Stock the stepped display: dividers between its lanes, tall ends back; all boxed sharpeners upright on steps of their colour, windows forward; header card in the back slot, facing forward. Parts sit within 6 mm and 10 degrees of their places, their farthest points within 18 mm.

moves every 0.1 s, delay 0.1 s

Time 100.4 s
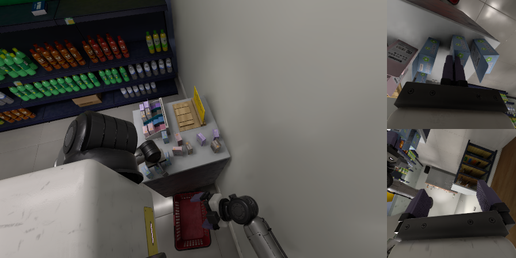C561 R507668251426568499542544420094e568622176 L454706309500600499410500456001e393637260 E574560

L500483502
L496471510500501500500
L493463519e488491515
L488462530500502500500e487491523
L486466536500503500500e486490530
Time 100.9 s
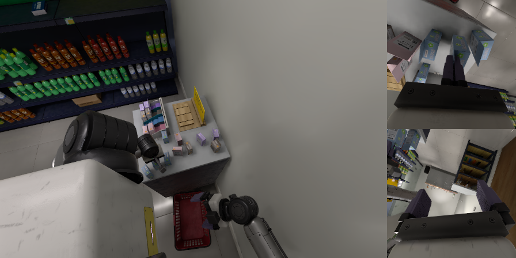C561 R507668251426568499542544420094e568622176 L453695313500600500410500457001e389634263 E574560

L484471541500503500500e487489535
L484474544500503500500e488489536
L483478545500503500500e490488535
L483480546500503500500e494490532
L482482547500503500500e502500525
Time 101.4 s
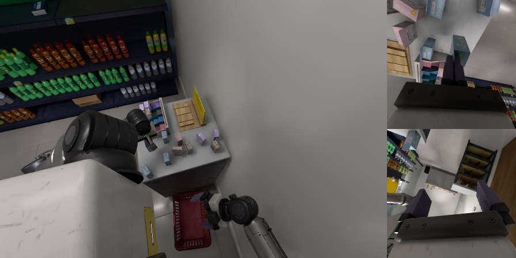C561 R507668251426568499542544420094e568622176 L445679334501600499407500462001e383628281 E574560

L482485547501503500500e504502524
L482487547501503500500e501496529
L481489548500503501500e499490533
L481493548500503501500e501490532
L482497545500503500500e503492529
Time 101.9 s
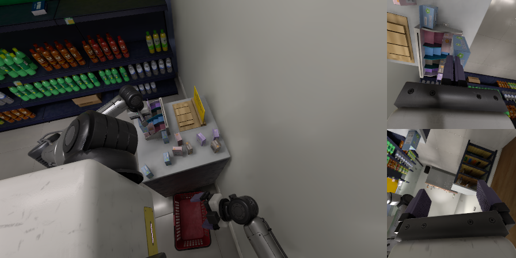C561 R507668251426568499542544420094e568622176 L435671359501600499405500468001e383626296 E574560

L486503536501503500500
L489508527
L494511515
L498510506
L500505501
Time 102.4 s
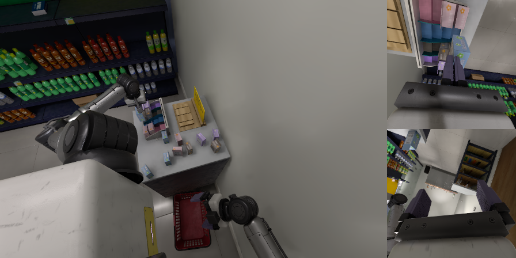C561 R507668251426568499542544420094e568622176 L428674377500600500404500471001e385624307 E574560

hold
L500500501
hold
L500501500
L500506500499501500500
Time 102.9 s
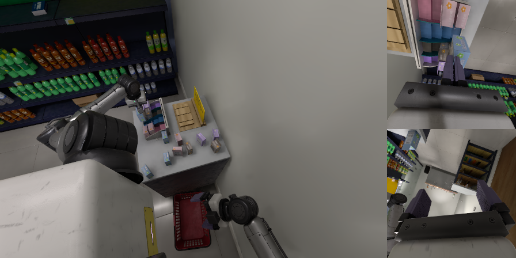C561 R507668251426568499542544420094e568622176 L428675377500600500404500471001e385624308 E574560

L501514500
L501525500
L500534500
L500538499e511515498
L500536500e512515498
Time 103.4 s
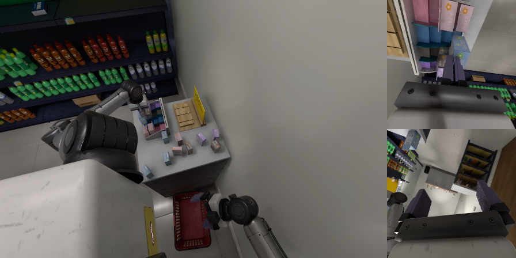C561 R507668251426568499542544420094e568622176 L428683377500600499404500472001e387627308 E574560

L499532499e510512498
L497527499e508509499
L498520499
L499514500
L500510500
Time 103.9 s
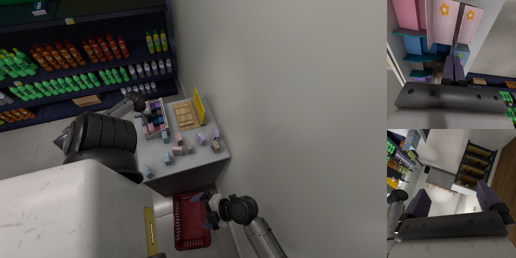C561 R507669251426568499542544420094e568622176 L427701377500600499404500472001e392633307 E574560

L500506500500500500521
L500503500
hold
hold
hold
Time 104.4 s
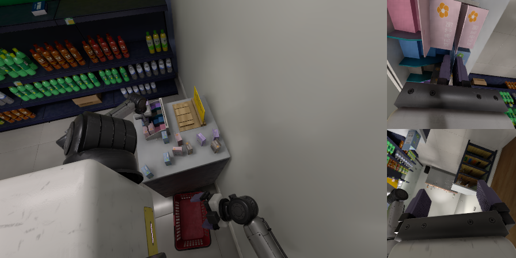C560 R499665253426568499542544420094e559619177 L420701379500600499404500472010e386631309 E574560

hold
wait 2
L500492500
L500481500
L500467499
L501458494500499500500e487488495
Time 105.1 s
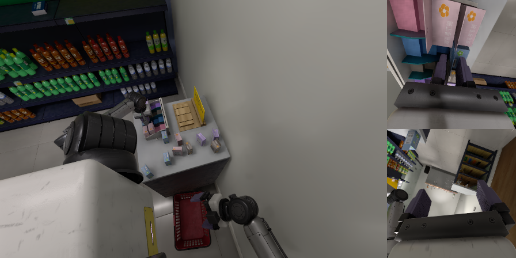C560 R499665253426568499542544420094e559619177 L420697379500600499404500472022e384629309 E574560

L504466477500496500500e487494481
L507481458500493500500e488500467
L509494447499492500500e491503459
L509499445499492500500e495504456
L510501446500492500500e498505454
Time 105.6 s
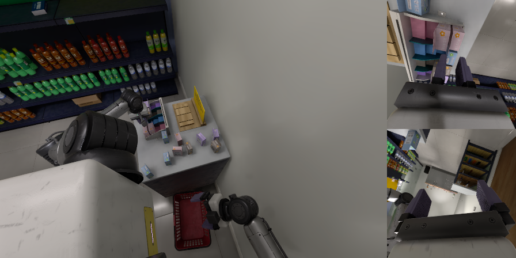C561 R507668251426568499542544420094e568622176 L429686365500600499406500466022e385629295 E574560

L510503446500492500500e500504453
L510505446500492500500e502503453
L509506447500492500500e505502451
L509507447500492500500e508501450
L509508447499492500500e510498449
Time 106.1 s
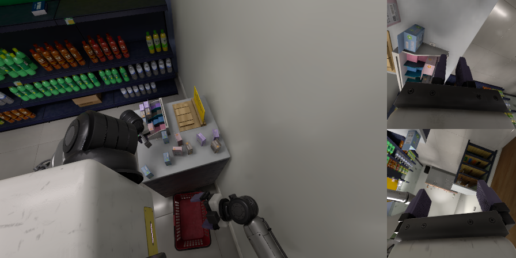C561 R507668251426568499542544420094e568622176 L435687336500600500412500452022e386631269 E574560

L509509449500492500500e512496449
L509510453500493500500
L508511460500494500500e504489469
L506511469500495500500e494485486
L502509481e491488498
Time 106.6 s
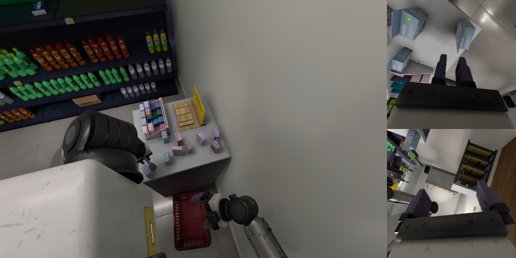C561 R507668251426568498542544420094e568622176 L440692310500600500420500440022e391628245 E574560

L501507490e494493502
L501504497e497497503
hold
hold
hold
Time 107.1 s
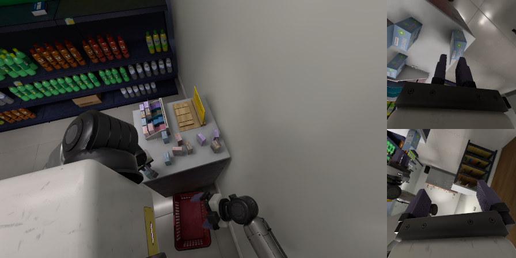C560 R499665253426568499542544420094e559619177 L433693304500600500422500438022e380622247 E574560

L500507500
L500514500500500499497
L500520500
L500521500
L500517500500500500497
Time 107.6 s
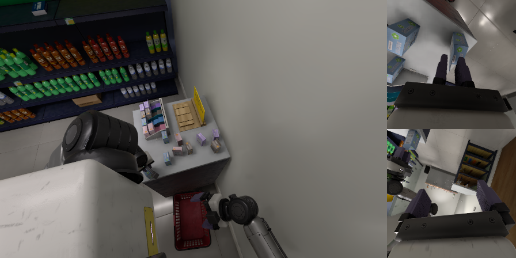C560 R499665253426568499542544420094e559619177 L433698304501600500422500438019e381623247 E574560

L500511500
L500505500500500500497
hold
L500500500500500500497
L500500500
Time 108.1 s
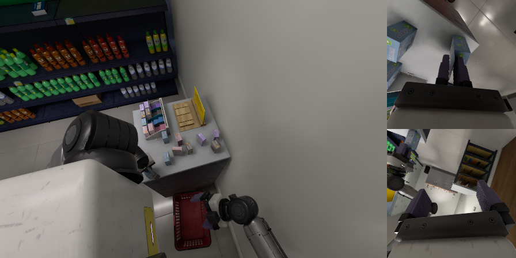C560 R499665253426568499542544420094e559619177 L433703304501600500422500438010e382625248 E574560

L500500500500500500497e502502497
hold
L500500500500500500497
hold
L500498500
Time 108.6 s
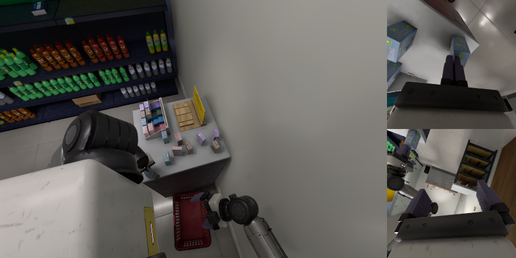C561 R507668251426568499542544420094e568622176 L441706302501600500422500438001e391629246 E574560

L500491500
L500482501
L499469509500501501500
L499459518500502500500e487492516
L498458531500504500500e487496526
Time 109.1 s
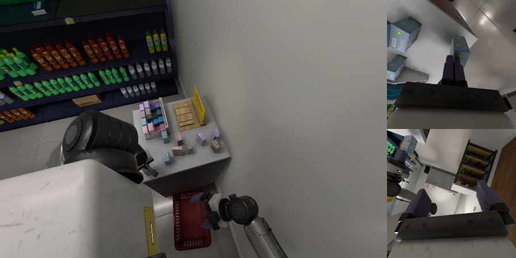C561 R507668251426568499542544420094e568622176 L441696305500600500421500438001e388626247 E574560

L498463539500506500500e497508527
L498469545500507500500e507519527
L498474547500507500500e504518536
L497478550500507500500e496508549
L496481553500507500500e494501555
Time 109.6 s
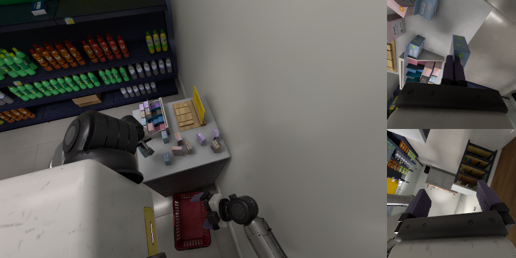C561 R507668251427568499542544420094e568622176 L439679327500600500415500448001e386630262 E574560

L496484553500507500500e496498554
L497486552500508500500e498497552
L497488553500508500500e501495550
L497490554500507500500e504494548
L497492553501507500500e505492546
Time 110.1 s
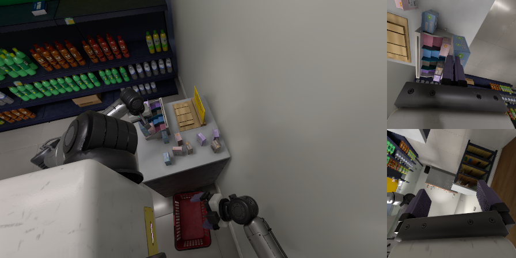C561 R507668251426568499542544420094e568622176 L438671352501600499409500459001e384629290 E574560

L497495550501507500500e507492542
L497498543501506500500e508494535
L498501534500505500500e508495527
L499504521500503501500
L499505511501502501500
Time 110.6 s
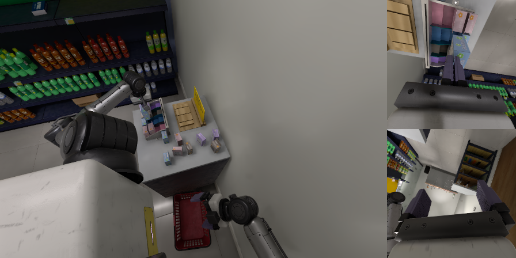C561 R507668251426568499542544420094e568622176 L436670378501600499405500470001e388626311 E574560

L499504504
hold
hold
hold
L501507500
L502515500499500500500
